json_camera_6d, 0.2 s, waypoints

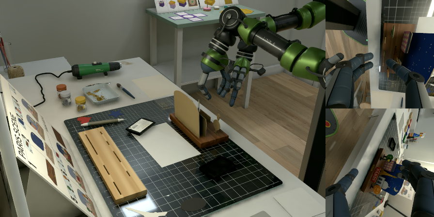R 246 -50 1219, -33 84 -42, -8 -47 -88, 99, tips 0 -59 146, 12 57 146, -12 57 147. L 170 -49 1142, 9 85 52, -91 28 -30, 29, tips 0 24 145, 12 -23 146, -12 -22 146. Base. Camera 634, 0 -88 -47
{"right": {"position": [0.246, -0.050, 1.219], "rotation": [0.940, 0.256, -0.225, -0.082, -0.473, -0.877], "gripper": 0.099, "thumb": [0.000, -0.059, 0.146], "index": [0.012, 0.057, 0.146], "middle": [-0.012, 0.057, 0.147]}, "left": {"position": [0.170, -0.049, 1.142], "rotation": [0.403, 0.442, -0.801, -0.911, 0.279, -0.305], "gripper": 0.029, "thumb": [0.000, 0.024, 0.145], "index": [0.012, -0.023, 0.146], "middle": [-0.012, -0.022, 0.146]}, "base": [0.000, 0.000, 0.000]}

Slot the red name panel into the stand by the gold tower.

{"right": {"position": [0.246, -0.050, 1.219], "rotation": [0.940, 0.257, -0.224, -0.081, -0.470, -0.879], "gripper": 0.100, "thumb": [0.000, -0.059, 0.146], "index": [0.012, 0.058, 0.146], "middle": [-0.012, 0.058, 0.147]}, "left": {"position": [0.224, -0.071, 1.053], "rotation": [0.407, 0.435, -0.803, -0.909, 0.284, -0.307], "gripper": 0.029, "thumb": [0.000, 0.024, 0.145], "index": [0.012, -0.023, 0.146], "middle": [-0.012, -0.022, 0.146]}, "base": [0.000, 0.000, 0.000]}
